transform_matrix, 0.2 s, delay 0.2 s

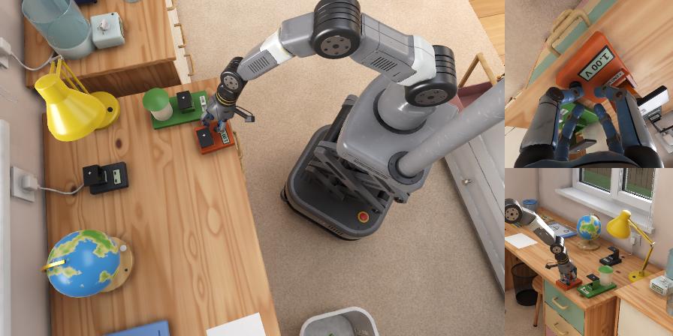R 473 264 51, 23 29 -93, 59 72 37, 25, tips 0 -19 123, 19 0 124, 0 19 123, -19 0 123. Camera 137 573 961, 17 -26 -95, -85 -53 -1
matrix: -0.777 0.585 0.233 0.473 0.630 0.720 0.291 0.264 0.002 0.373 -0.928 0.051; gripper: 0.025; thumb: 0.000 -0.019 0.123; index: 0.019 0.000 0.124; middle: 0.000 0.019 0.123; ring: -0.019 0.000 0.123

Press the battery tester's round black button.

matrix: -0.777 0.585 0.234 0.473 0.630 0.720 0.292 0.264 0.002 0.374 -0.928 0.070; thumb: 0.000 -0.019 0.124
